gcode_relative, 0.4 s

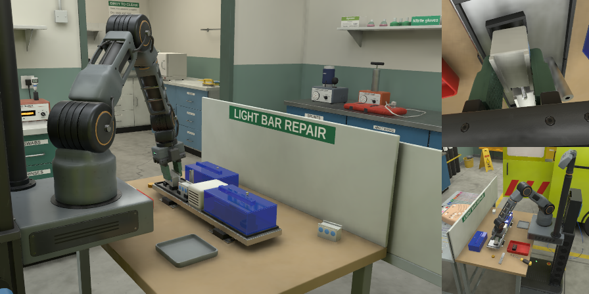R 434 265 84, 14 -7 -99, 99 -1 14, 32. Base. Camera -241 -951 513, 57 79 -23, 81 -58 2

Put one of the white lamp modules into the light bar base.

G91 G1 X-1.0 Y2.5 Z-1.5 A-4.6 B0.0 C0.0 S25.6
